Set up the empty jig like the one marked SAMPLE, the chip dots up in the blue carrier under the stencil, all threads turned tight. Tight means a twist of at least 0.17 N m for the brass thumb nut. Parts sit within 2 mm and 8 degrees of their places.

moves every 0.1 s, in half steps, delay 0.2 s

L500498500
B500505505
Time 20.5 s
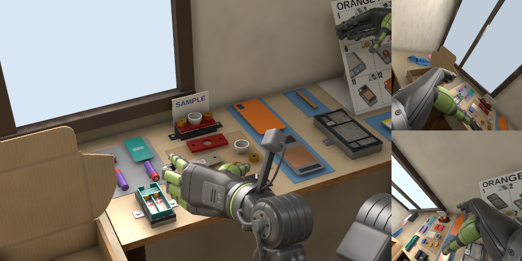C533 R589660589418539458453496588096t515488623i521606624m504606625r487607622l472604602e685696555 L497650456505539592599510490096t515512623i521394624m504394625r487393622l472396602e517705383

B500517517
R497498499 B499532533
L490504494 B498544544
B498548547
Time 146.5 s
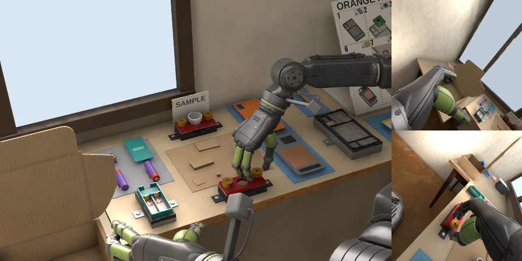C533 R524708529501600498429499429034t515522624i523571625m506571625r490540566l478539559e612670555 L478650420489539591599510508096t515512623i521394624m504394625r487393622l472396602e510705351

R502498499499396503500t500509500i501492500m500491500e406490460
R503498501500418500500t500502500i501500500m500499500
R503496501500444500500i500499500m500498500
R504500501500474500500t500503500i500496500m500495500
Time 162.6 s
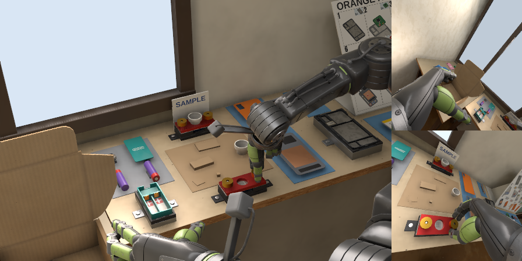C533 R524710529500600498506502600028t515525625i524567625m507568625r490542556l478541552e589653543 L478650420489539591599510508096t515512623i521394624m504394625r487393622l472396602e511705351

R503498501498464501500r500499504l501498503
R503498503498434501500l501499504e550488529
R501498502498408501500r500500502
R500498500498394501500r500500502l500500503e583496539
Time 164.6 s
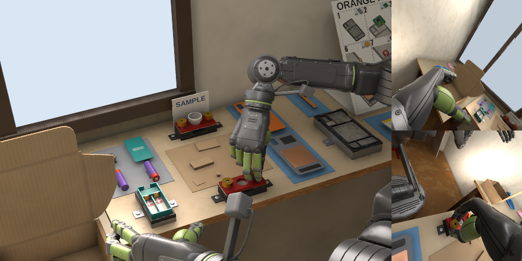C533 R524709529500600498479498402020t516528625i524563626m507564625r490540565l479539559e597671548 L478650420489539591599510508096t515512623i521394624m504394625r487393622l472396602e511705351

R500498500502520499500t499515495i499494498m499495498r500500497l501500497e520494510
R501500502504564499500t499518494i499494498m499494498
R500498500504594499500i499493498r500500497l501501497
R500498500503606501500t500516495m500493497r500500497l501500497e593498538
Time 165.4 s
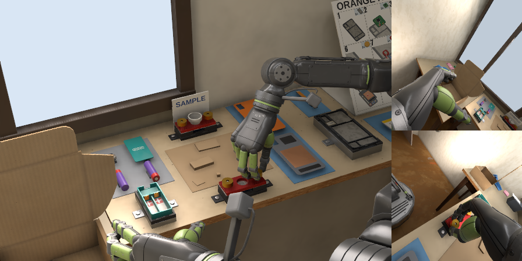C533 R524709529501600499428500430017t516530624i524561625m506563624r491540560l479539554e613670555 L478650420489539592599510508096t515512623i521394624m504394625r487393622l472396602e511705351

R501498504500586500500e514478504
R501498504500586500500t499516495r499501499l500501499
R501498504502588499500
R502498506502596499500
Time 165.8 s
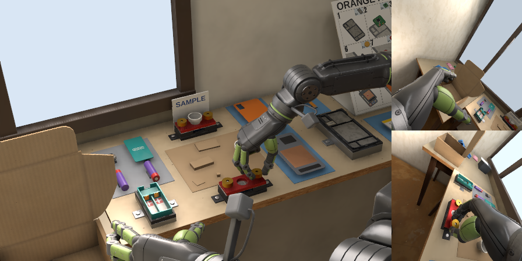C533 R524709528500600498401500488016t516530624i524561625m506563624r491541558l479540552e620664557 L478650420489539592599510508096t515512623i521394624m504394625r487393622l472396602e511705351

R502498506503602501500m500492497r500501499l500501499
R502498506503608501500e422486476
R504498505500610500500
R504498505499612498500e405490459
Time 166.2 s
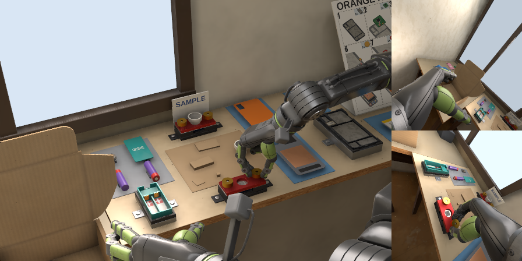C533 R524709528500600498415501553017t516531624i524561625m506564624r490542557l479541552e612662555 L478650420489539592599510508096t515512623i521394624m504394625r487393622l472396602e511705351

R506500504501604497500t500510497i499495498m499495498r500501500e415468455
R506498504501584497500t500503500i500499500m500499500r500501500e433454458
R508498504501552497500t500499500i500502500m500502500r500499500e460456469
R507498502499504498500t499497500i500504500m500504500r500499500e494460489
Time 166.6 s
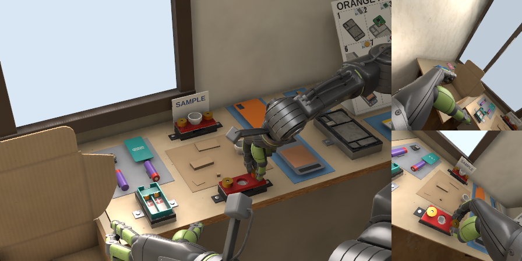C533 R523710528499600498478502598017t516530624i524561625m506563624r490542556l478542551e594658547 L478650420489539591599510508096t515512623i521394624m504394625r487393622l472396602e510705351

R505500502497458499500t499498499i500504500m500505500e527474512
R503500501497420499500m500502500
R500500500498398501500
R499500498498390501500
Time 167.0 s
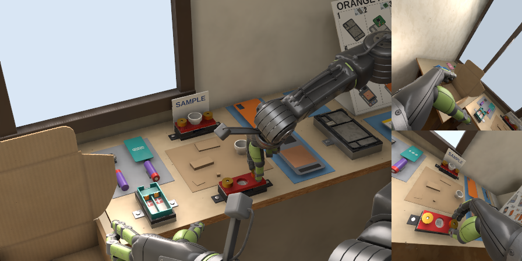C533 R524710529500600498478502598026t516526624i524565625m506568624r490542556l478542551e597650547 L478650420489539592599510508096t515512623i521394624m504394625r487393622l472396602e511705351

R499500498498390501500i500501500r500500501l500500501
R499498498498396501500t500499500i500502500m500501500r500498502l500499501
R502498499498402501500m500501501r500499506l501498505
R500498500498408501500i500502501m500501501l500499503
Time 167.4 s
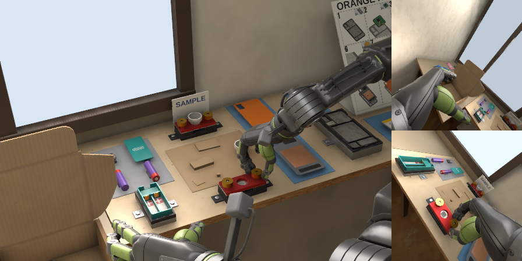C533 R524709529500600499421501561026t516526624i524566625m506567624r490542556l478542551e611652553 L478650420489539592599510508096t515512623i521394624m504394625r487393622l472396602e511705351

R500498500496416501500r500500503l501498503
R500498500496420501500r500500502l501498503
R500500500498420501500r500500502
R498498501498420501500l500500502e478560497 Le500502500
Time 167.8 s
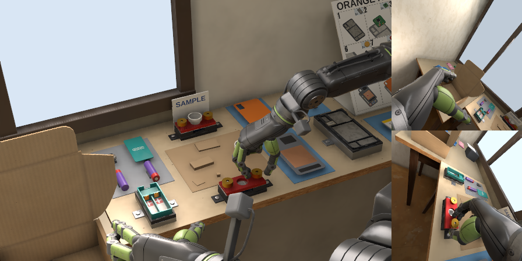C533 R524709529501600499400501498028t516525624i524569626m506569625r490540562l478540555e620656556 L478650420489539592599510508096t515512623i521394624m504394625r487393622l472396602e511705351

R500498500498412501500r500500502e459578491
R503502501498400501500r500500502l500500501
R503500501499392503500t499503501i500493500m500495500l500501502
R502498499499390503500
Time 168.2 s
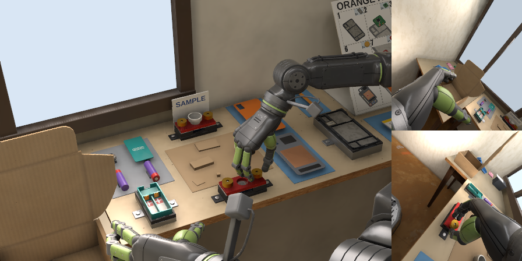C533 R523709529501600498419500442028t516525624i524569626m506569625r490540564l479538558e615668556 L478650420489539592599510508096t515512623i521394624m504394625r487393622l472396602e511705351

R502498499500400500500t500504500m500495500
R502498499500420500500m500496500
R503498501500458500500t500505499i499497499m500499499l500500499
R503498501502508499500t500511497i499494498m500497498r500500498l500500497
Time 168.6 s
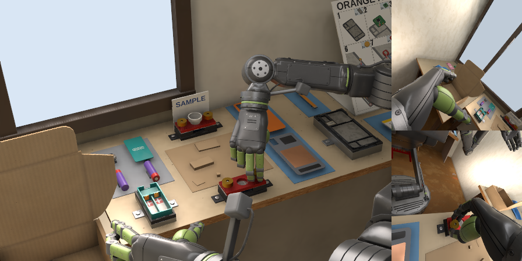C533 R523709529500600498489498401020t515527625i524562626m506563625r490540566l479539560e594671547 L478650420489539591599510508096t515512623i521394624m504394625r487393622l472396602e510705351

R503498501504552501500t500518495i498492497m499494497r500500497e545500527
R501498502504586501500t500515496i499493498m499495498l501500497
R501498502502604499500i499493498m500494498r500500497
R501498502500606500500t502515496i499492498r500500497l501501498e587492531
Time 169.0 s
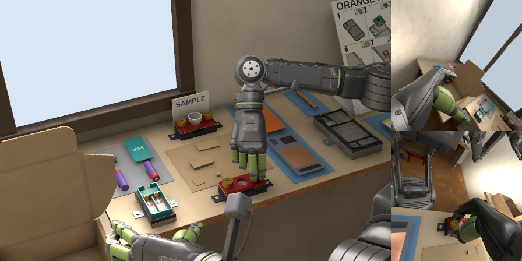C533 R524709529500600498483499401017t515529624i524561625m506562625r490540564l479539558e597671549 L478650420489539592599510508096t515512623i521394624m504394625r487393622l472396602e510705351

R501498502501602502500l500500498
R501498502501596502500t503516495i498491497m499493497r500500497l500500498
R501498502500588500500t503514496i498492497l500500498
R501500502500586500500t503513496m500494498r499501497l500501498
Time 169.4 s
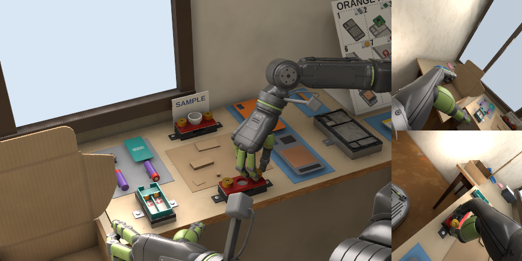C533 R524709529500600499415499447017t514530624i524561626m507563625r491540560l479540555e618669556 L478650420489539592599510508096t515512623i521394624m504394625r487393622l472396602e511705351

R501500502500586500500l500501498
R503498503500586500500t502514496
R503498503502592499500r500501499l500501499
R503498503502600499500
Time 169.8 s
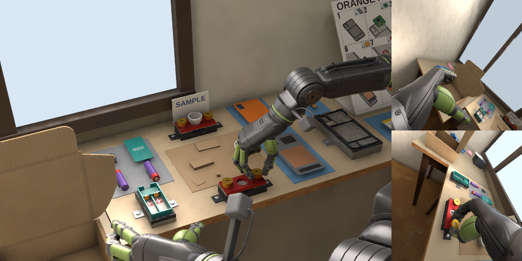C533 R524709529500600498400500499017t515530624i524561625m506563625r490541557l479541552e620665557 L478650420489539592599510508096t515512623i521394624m504394625r487393622l472396602e511705351

R503498503502606499500
R503498503500610500500i498491497m499493497r500501499
R503500503500610500500e406488460
R503500501502608499500t502511497i498493498m500495498e408460453
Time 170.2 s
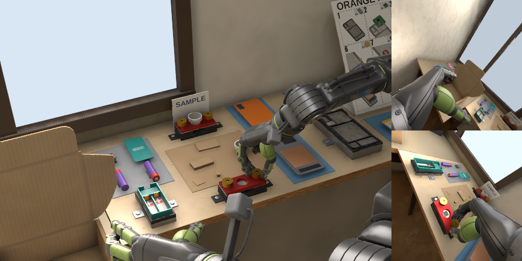C533 R524710529500600498430501572017t515530624i524561625m507563625r490542557l478542551e605663552 L478650420489539592599510508096t515512623i521394624m504394625r487393622l472396602e511705351

R505498502502590499500t501504499i500497500m500498500e428448457
R505498502502566499500t500499500i500501500m501501500r500499500e450454464
R505498502499536498500t499497500i500503500m500504500
R503498501500514500500t500496500i500505500m500506500
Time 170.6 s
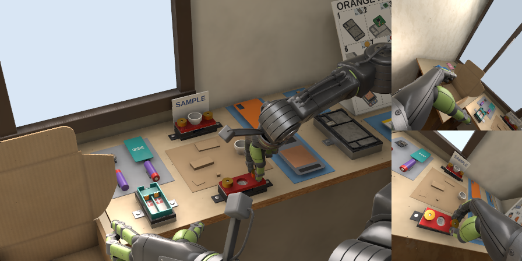C533 R524710529499600498489502599018t516529624i524561626m506562625r490542556l478542551e592657546 L478650420489539591599510508096t515512623i521394624m504394625r487393622l472396602e510705351

R503500501500502500500t500496500i500507500r500500503l500500502
Ri500505500r500499503l500499503
R500498500500496500500t499500500r500499507l501497504e502490499
R500498500500478500500t500501500m500501500l501498505e511472502
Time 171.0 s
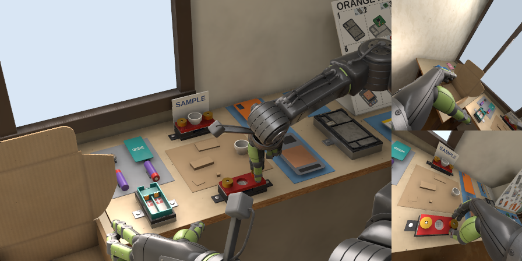C533 R524710529499600498506502600027t515525624i524567626m506568625r490541557l478542552e589654543 L478650420489539591599510508096t515512623i521394624m504394625r487393622l472396602e511705351

R500496500498456501500l500500503e530466513
R501496502498428501500r500500502l500500503
R501498502498404501500r500500502
R503500501498392501500
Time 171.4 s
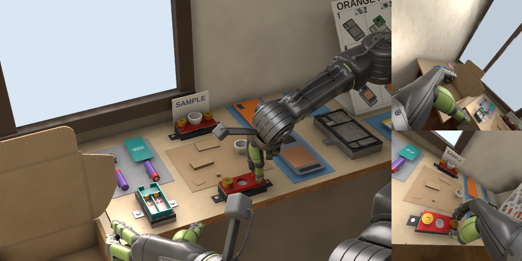C533 R524710529500600498490502599030t515524624i524569626m506569625r490540564l479539557e592650544 L478650420489539592599510508096t515512623i521394624m504394625r487393622l472396602e511705351

R502498499498390501500l500500501
R502498499498394501500
R500498500498400501500
R500498500499408503500
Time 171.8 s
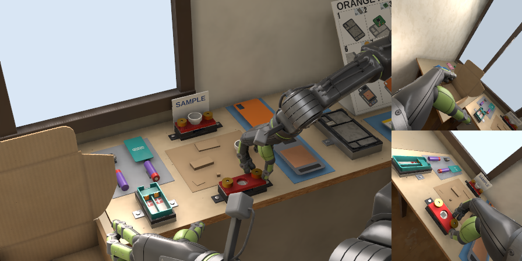C533 R524709529501600498424502565030t515525624i524569626m506569625r490540566l479539559e609651553 L478650420489539592599510508096t515512623i521394624m504394625r487393622l472396602e511705351

R500498500499416503500
R501500502498420501500
R499500503498420501500
R501498502498422501500e483552500
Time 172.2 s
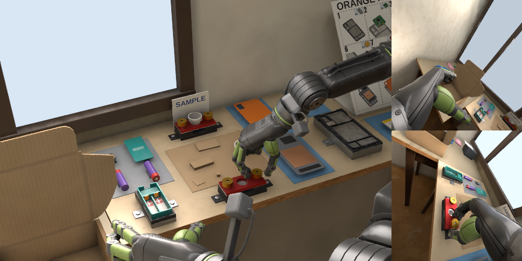C533 R524709529501600499400500496030t515525624i524569626m506569625r490540566l478539559e620657556 L478650420489539592599510508096t515512623i521394624m504394625r487393622l472396602e511705351

R500498500498420501500e468576494
R502500499498408501500
R503500501498396501500t500505500i500494500m500496500
R503500501499390503500
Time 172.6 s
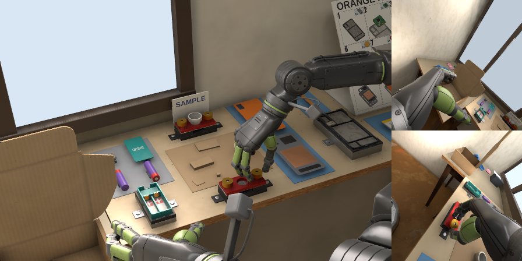C533 R523709529501600498415500448030t515525624i524569626m506569625r490540566l478539559e616666556 L478650420489539592599510508096t515512623i521394624m504394625r487393622l472396602e511705351

R502500499499392503500t500505500i499493499m500496500
R502498499500412500500t499500500m500495500
R502496499500440500500t500503499m500499500
R503498501502488499500t500510497i500496499m500498499r500500498l501500498
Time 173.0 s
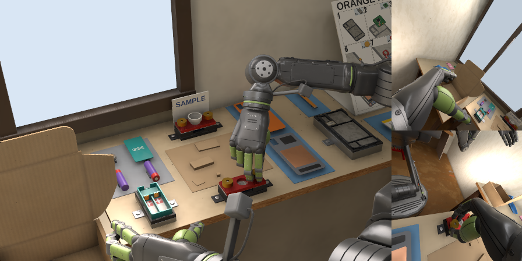C533 R524709529500600498476498403021t515528625i524563626m506565625r490540566l478539559e599671550 L478650420489539591599510508096t515512623i521394624m504394625r487393622l472396602e511705351

R503498501502534499500t501517495i499493498m500496497r500500497
R503498501503574501500t501515496i499494498m500496498l501500497e567504536
R501498502504598501500t502511497i499496499m500498499r500500497
R500498500502606499500r500500497l501500498
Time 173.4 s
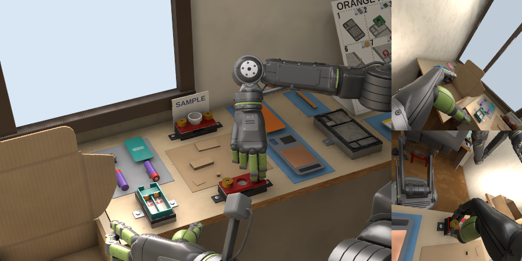C533 R524709529500600498489498401018t515529624i524561625m506563624r490540564l479539558e596671548 L478650420489539592599510508096t515512623i521394624m504394625r487393622l472396602e511705351

R500498500500606500500t502513497i499493498m499496499r500500497l500500498e581482527
R501498502501598502500t501510497i499494498m499497499r500500497l500500498
R501498502501588502500t502512497i499494498m500496499l500500498
R501498502500588500500t502514496i498492498m500495498r500501497l500501498
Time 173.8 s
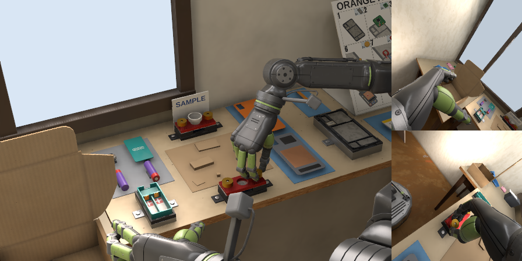C533 R524709529501600499424500435018t515530624i524562625m506563624r490540561l479539555e614670555 L478650420489539592599510508096t515512623i521394624m504394625r487393622l472396602e511705351

R501498502500586500500t502515496l500501498
R501498502500586500500t502516495i498491497m500493498e494488500
R501498502500590500500i499490497r499501499l500501499
R501498504502596499500
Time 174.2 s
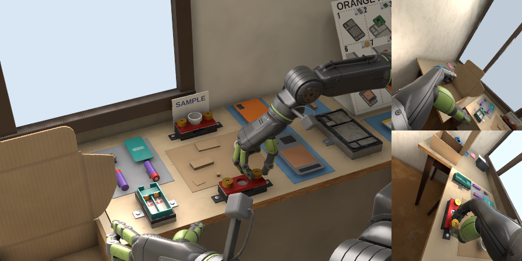C533 R524709529500600498400500500017t515530624i523562625m506563624r491541557l479540552e619664556 L478650420489539592599510508096t515512623i521394624m504394625r487393622l472396602e511705351

R503498503502602499500
R503498501502608499500t502513496i498491497m500495498r500502499l500501499e419484475
R503498503500612500500t502511497i498492497
R503500503500612500500m500496498e407474456
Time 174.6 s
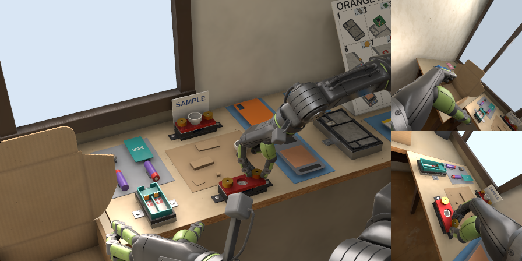C533 R524710529500600498418501558017t515530624i524561625m506563625r490542556l478541551e611663555 L478650420489539592599510508096t515512623i521394624m504394625r487393622l472396602e511705351

R505500502502598499500t501506499i499496499m500498499e419456454
R505498502504578499500t500501500i500500501m500500501r500499500l500500501e440450459
Rt499499499i500502500m500503500e470454474
R503498503500488500500t499497500i500504500m500505500e508462497
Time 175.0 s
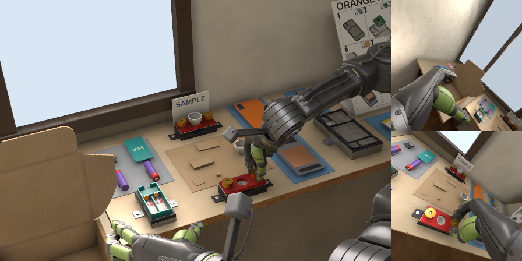C533 R524710529499600498483502598018t516529624i524561625m507562624r490543556l478542551e593657547 L478650420489539591599510508096t515512623i521394624m504394625r487393622l472396602e510705351

R503498501498442501500t500497500i500505500m500505500
R501498502498410501500
R500498500498396501500t500499500i500503500r500499502l500499501
R499498498498390501500r500497503l501498503
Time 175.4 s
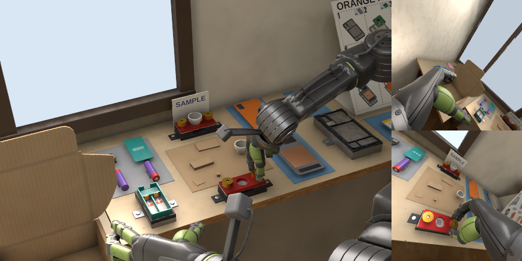C533 R524710529500600498481501598026t515526624i524566626m507567625r490542556l478542551e594650546 L478650420489539592599510508096t515512623i521394624m504394625r487393622l472396602e510705351

R499498498498390501500m500501500r500499505l501498505
R502498499498398501500r500499504l501500504
R502498499498404501500r500500503l500500503
R500498500499412503500r500500502
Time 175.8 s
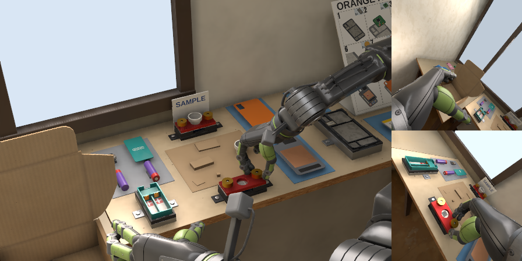C533 R524710529501600498417502556029t516525624i524568626m507568625r490540559l478540554e612652554 L478650420489539592599510508096t515512623i521394624m504394625r487393622l472396602e511705351

R498498501497418503500r500500502l500500502
R499498503498422501500r500500502
R501498502498422501500r500500502
R500500500498420501500r500500502l501499501e476564498 Le502500499
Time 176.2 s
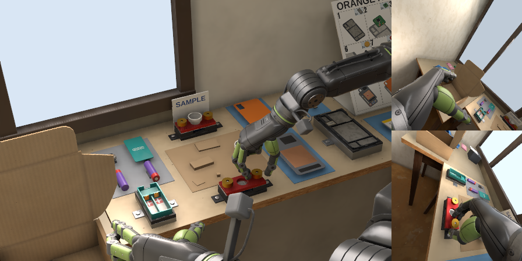C533 R524709529500600498401500487029t516525624i524569626m507569625r490540563l478540558e620658556 L478650420489539592599510508096t515512623i521394624m504394625r487393622l472396602e511705351

R500500500498412501500e456576490
R503502501500402500500t499501500i499498500m500499500
R502498499499392503500t499505500i499494500m500496500
R502498499499390503500i500494500m500496500
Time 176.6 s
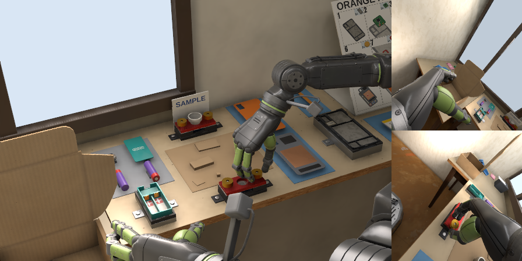C533 R523709529501600498427499432029t516525624i524569626m507569625r490540565l479539559e611670554 L478650420489539592599510508096t515512623i521394624m504394625r487393622l472396602e511705351

R502498499498402501500t500505500i500495500m500495500
R502498499500426500500t500499500m500495500
R502498499502468499500t500506499i500497499m500499500
R503498501503516501500t500513496i499495498m499498498r500501498l500500498
